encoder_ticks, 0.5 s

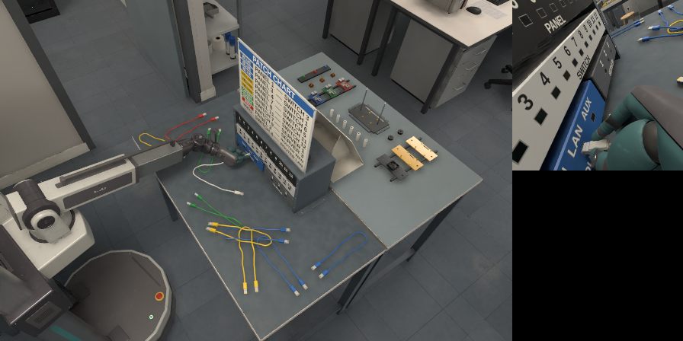R joints 7 75 190 -70 -47 168, 836 -228 63, 87 -22 -43, -31 -94 -13, 0, tips 9 45 119, 16 66 123, 7 33 70, -8 29 63, -17 31 56. Torso joints 704. Base. Camera 62 -990 1400, 44 40 -80, 67 -74 0
2125,2899,190,1257,1518,3954,0,9,45,119,16,66,123,7,33,70,-8,29,63,-17,31,56,704,0,0,2048

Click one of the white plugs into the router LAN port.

2129,2898,200,1255,1528,3950,0,21,81,94,25,17,97,7,33,70,-8,29,63,-16,31,56,704,0,0,2048
